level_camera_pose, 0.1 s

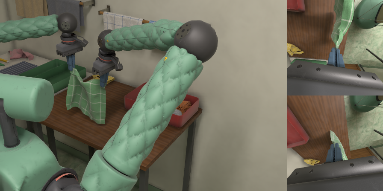R -164 643 1270, -16 98 12, -58 1 -81, 2. L -320 619 1382, 0 100 1, -65 0 -76, 2. Camera 903, 1 48 88, 100 -2 0
R459661567484598512442501419002 L420655596500600501435500424002

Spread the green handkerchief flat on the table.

R460659566495600504443500418003 L418657594500600500441500419003
